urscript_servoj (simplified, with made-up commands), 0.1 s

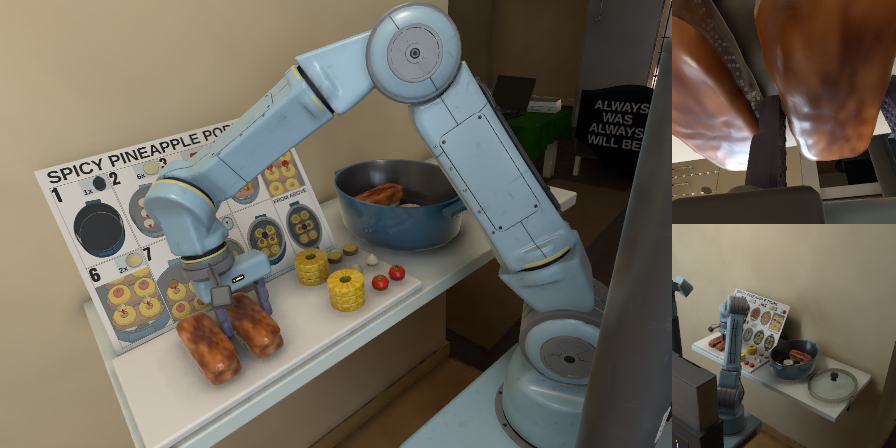R joints -27 25 25 99 -24 76 30, 370 346 43, -18 0 -98, 0 -100 1, 51. Torso joints 355. Camera -124 479 432, 73 -50 -46, -61 -79 -11
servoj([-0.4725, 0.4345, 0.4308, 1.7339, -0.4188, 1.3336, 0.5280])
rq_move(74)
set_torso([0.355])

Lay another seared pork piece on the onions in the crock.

rq_move(104)
